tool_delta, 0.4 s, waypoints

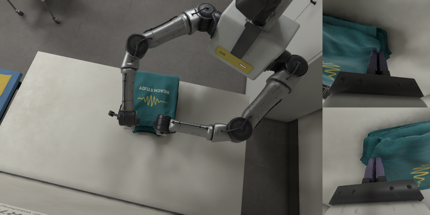R -118 1054 291, 2 99 16, 14 -16 98, 5. L 45 1062 267, 2 99 15, -14 16 -98, 3. Base. Camera 1138, 3 94 34, 100 -3 0

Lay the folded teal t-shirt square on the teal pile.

R503490485497500500537 L501499503500500500501 B500500500
